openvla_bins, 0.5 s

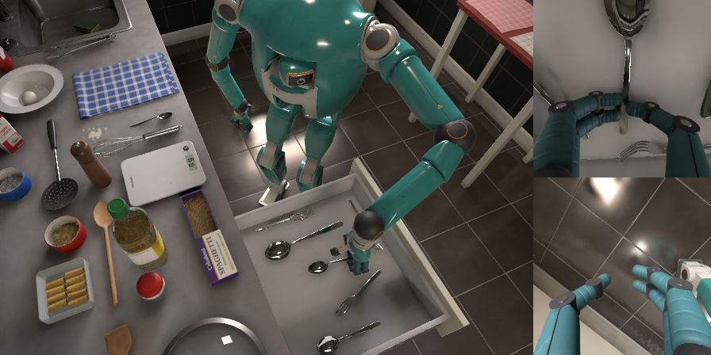R -127 -257 1952, -2 34 94, 88 45 -14, 30, tips 0 -24 146, 12 22 147, -12 22 147. L 252 243 1105, 1 54 84, -25 -81 52, 4, tips 0 13 129, 12 -8 130, -12 -8 130. Base. Camera 1832, 0 -54 -84

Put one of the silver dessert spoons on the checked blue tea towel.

128 128 128 128 128 128 61 128 128 128 128 128 128 128 128 128 128 102 87 128 128 128 0 128 128 128 128 129 128 128 128 128 128 128 128
